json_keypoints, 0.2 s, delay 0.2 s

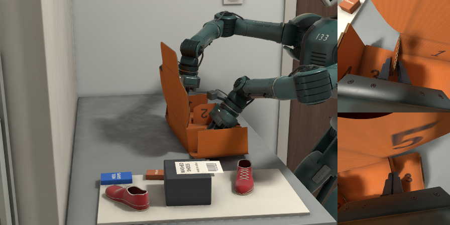R 540 -111 75, 15 2 -99, 5 -100 -1, 2. L 517 136 35, 62 1 -78, 2 -100 1, 20. Base. Camera 846 1620 600, -14 -94 -30, -99 15 -1
{"right": {"points": [521.8, -112.4, 193.5, 539.6, -99.6, 75.0, 540.7, -121.5, 74.8]}, "left": {"points": [442.5, 135.2, 129.0, 517.8, 116.2, 35.3, 516.8, 156.5, 35.1]}, "base": [0.0, 0.0, 0.000]}

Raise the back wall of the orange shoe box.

{"right": {"points": [523.6, -113.3, 186.8, 539.4, -100.8, 68.0, 540.5, -121.2, 67.8]}, "left": {"points": [443.2, 134.8, 119.2, 518.8, 115.6, 25.8, 518.0, 156.0, 25.6]}, "base": [0.0, 0.2, 0.000]}
